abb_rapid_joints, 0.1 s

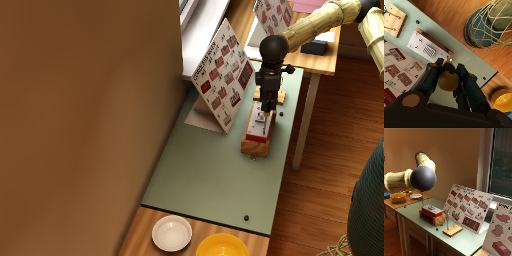R joints 110 60 88 127 -72 -96 -138, 552 -224 282, -1 -1 -100, -45 89 0, 31. Torso joints 626. Base. Camera 286 888 1393, 31 -60 -74, -91 -42 -4
MoveAbsJ [110.3,59.7,87.6,127.4,-72.1,-96.3,-138.3], vmax, fine, tool0;
g_MoveTo 30.9;
Set_torso [626.2];
Set_base [0.0,0.0,0.0];

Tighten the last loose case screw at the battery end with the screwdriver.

MoveAbsJ [111.4,59.7,86.0,127.4,-71.9,-95.3,-122.1], vmax, fine, tool0;
g_MoveTo 21.5;
Set_base [0.1,0.0,0.0];
